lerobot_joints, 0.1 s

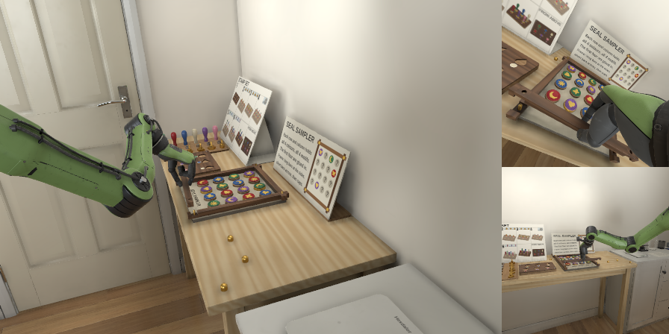R joints 21 39 88 -105 78, 480 -515 74, 0 0 -100, -2 -100 0, 5, tips 15 32 124, 16 59 125, 7 44 65, -10 38 59. Torso joints 688. Base. Camera -619 -519 561, 91 -17 -39, -21 -97 -7
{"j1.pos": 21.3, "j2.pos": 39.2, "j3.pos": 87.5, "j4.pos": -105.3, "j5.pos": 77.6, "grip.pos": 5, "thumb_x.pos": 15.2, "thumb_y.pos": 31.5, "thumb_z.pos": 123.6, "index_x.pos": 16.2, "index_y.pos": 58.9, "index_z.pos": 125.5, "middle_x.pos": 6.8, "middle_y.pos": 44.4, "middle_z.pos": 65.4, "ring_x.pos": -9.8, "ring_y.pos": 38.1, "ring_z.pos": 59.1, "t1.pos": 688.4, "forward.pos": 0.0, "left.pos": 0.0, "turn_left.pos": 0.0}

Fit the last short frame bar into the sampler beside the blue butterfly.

{"j1.pos": 20.8, "j2.pos": 39.0, "j3.pos": 87.2, "j4.pos": -104.6, "j5.pos": 78.0, "grip.pos": 0, "thumb_x.pos": 16.9, "thumb_y.pos": 47.3, "thumb_z.pos": 118.3, "index_x.pos": 18.7, "index_y.pos": 42.3, "index_z.pos": 119.4, "middle_x.pos": 6.7, "middle_y.pos": 44.3, "middle_z.pos": 65.2, "ring_x.pos": -9.8, "ring_y.pos": 38.1, "ring_z.pos": 59.1, "t1.pos": 688.4, "forward.pos": 0.0, "left.pos": 0.0, "turn_left.pos": 0.0}
